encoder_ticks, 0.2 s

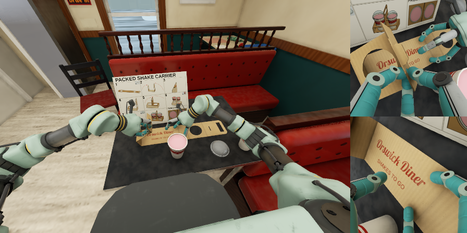R joints 51 33 -51 91 -120 90 -74, 522 -76 31, 0 64 -77, 0 -77 -64, 75, tips 0 -46 146, 40 23 147, -39 23 147. L joints 65 42 -67 127 -145 79 -23, 490 53 129, 42 -53 -73, 1 -81 59, 0, tips 0 6 146, 5 -5 145, -4 -5 145. Torso joints 349. Base. Camera 106 -14 566, 70 -12 -71, -17 -99 0
2630,2424,1462,3081,685,3067,1206,75,0,-46,146,40,23,147,-39,23,147,2782,2522,1283,3489,395,2951,1787,0,0,6,146,5,-5,145,-4,-5,145,349,0,0,2048

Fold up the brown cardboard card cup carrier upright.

2629,2423,1462,3080,685,3066,1206,79,0,-45,146,42,25,147,-41,24,147,2678,2660,1424,3483,609,2768,1705,53,0,-28,117,-32,18,102,33,19,101,348,0,0,2048
